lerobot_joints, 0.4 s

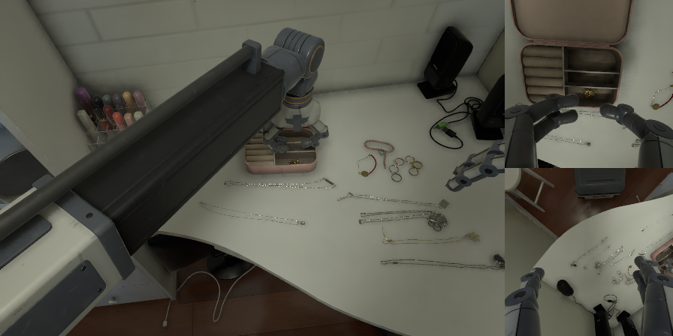R joints -4 102 202 0 -102 -86, 658 -131 303, 0 0 -100, 0 100 0, 126, tips 0 -75 146, 12 74 147, -12 74 147. L joints 5 81 266 0 -80 125, 733 224 67, 3 0 -100, 63 -77 2, 27, tips 0 23 130, 12 -21 130, -12 -22 130. Torso joints 658. Camera 344 -22 653, 41 40 -82, 63 -77 -6
{"right_j1.pos": -3.7, "right_j2.pos": 102.2, "right_j3.pos": 201.7, "right_j4.pos": 0.0, "right_j5.pos": -102.2, "right_j6.pos": -86.3, "right_grip.pos": 100, "right_thumb_x.pos": 0.0, "right_thumb_y.pos": -74.9, "right_thumb_z.pos": 145.6, "right_index_x.pos": 11.5, "right_index_y.pos": 73.6, "right_index_z.pos": 146.7, "right_middle_x.pos": -11.5, "right_middle_y.pos": 73.6, "right_middle_z.pos": 146.7, "left_j1.pos": 4.6, "left_j2.pos": 81.2, "left_j3.pos": 266.0, "left_j4.pos": 0.2, "left_j5.pos": -79.7, "left_j6.pos": 124.8, "left_grip.pos": 21, "left_thumb_x.pos": 0.0, "left_thumb_y.pos": 22.8, "left_thumb_z.pos": 129.8, "left_index_x.pos": 11.5, "left_index_y.pos": -21.0, "left_index_z.pos": 130.5, "left_middle_x.pos": -11.5, "left_middle_y.pos": -21.6, "left_middle_z.pos": 130.5, "t1.pos": 658.0}

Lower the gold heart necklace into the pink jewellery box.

{"right_j1.pos": -3.7, "right_j2.pos": 102.2, "right_j3.pos": 201.8, "right_j4.pos": 0.0, "right_j5.pos": -102.2, "right_j6.pos": -86.3, "right_grip.pos": 100, "right_thumb_x.pos": 0.0, "right_thumb_y.pos": -74.9, "right_thumb_z.pos": 145.6, "right_index_x.pos": 11.5, "right_index_y.pos": 73.6, "right_index_z.pos": 146.8, "right_middle_x.pos": -11.5, "right_middle_y.pos": 73.6, "right_middle_z.pos": 146.8, "left_j1.pos": 4.6, "left_j2.pos": 87.6, "left_j3.pos": 263.4, "left_j4.pos": 0.1, "left_j5.pos": -87.1, "left_j6.pos": 124.8, "left_grip.pos": 21, "left_thumb_x.pos": 0.0, "left_thumb_y.pos": 22.5, "left_thumb_z.pos": 129.1, "left_index_x.pos": 11.5, "left_index_y.pos": -21.7, "left_index_z.pos": 130.1, "left_middle_x.pos": -11.5, "left_middle_y.pos": -21.7, "left_middle_z.pos": 130.4, "t1.pos": 658.0}
